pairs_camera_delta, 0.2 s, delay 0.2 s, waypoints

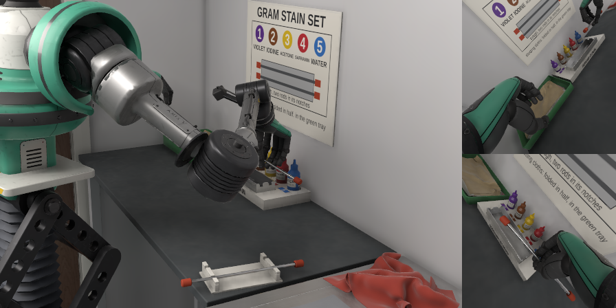R 77 21 1444, -9 93 36, 57 -25 78, 0, tips 15 43 123, 21 53 125, 4 50 124, -13 49 121, -28 50 110. L -216 -135 1740, 23 93 30, -97 22 6, 34, tips 15 -23 124, 21 -72 125, 4 -72 125, -13 -72 122, -27 -74 109. Base. Camera 1422, 1 -95 -31

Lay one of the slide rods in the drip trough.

R: position x=-9 y=-18 z=+56 rotation rx=+1.2 ry=+7.5 rz=+3.4 thumb thumb_x=+0 thumb_y=+6 thumb_z=-3 index index_x=-1 index_y=-4 index_z=-1 middle middle_x=+0 middle_y=-1 middle_z=+0 ring ring_x=+0 ring_y=+0 ring_z=+1 little little_x=+0 little_y=+1 little_z=+0 | L: position x=+0 y=+0 z=+0 rotation rx=-0.1 ry=-0.5 rz=-0.7 grip=+1 thumb thumb_x=+0 thumb_y=+0 thumb_z=+0 index index_x=+0 index_y=+0 index_z=+0 middle middle_x=+0 middle_y=+0 middle_z=+0 ring ring_x=+0 ring_y=+0 ring_z=+0 little little_x=+0 little_y=+0 little_z=+0 | base forward=+0 left=+0 turn_left=+0.0
